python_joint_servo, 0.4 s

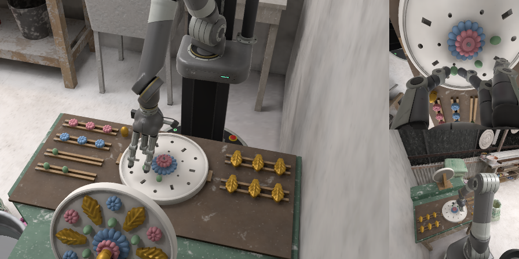R joints 26 25 11 121 -19 40 -9, 490 -132 851, -1 0 -100, 98 -18 0, 14, tips 0 -20 176, 30 102 174, 0 18 178, -30 100 175. Torso joints 713. Camera 1484 138 1959, -70 -8 -70, -16 99 4
arm.servo_j([0.459, 0.442, 0.187, 2.117, -0.330, 0.695, -0.166])
arm.gripper.move(0.014)
arm.move_thumb(0.000, -0.020, 0.176)
arm.move_index(0.030, 0.102, 0.174)
arm.move_middle(0.000, 0.018, 0.178)
arm.move_ring(-0.030, 0.100, 0.175)
torso.move(0.713)

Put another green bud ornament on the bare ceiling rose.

arm.servo_j([0.467, 0.449, 0.191, 2.119, -0.320, 0.682, -0.171])
arm.gripper.move(0.000)
arm.move_thumb(0.000, -0.011, 0.172)
arm.move_index(0.030, 0.108, 0.170)
arm.move_middle(0.000, 0.004, 0.173)
arm.move_ring(-0.030, 0.099, 0.175)
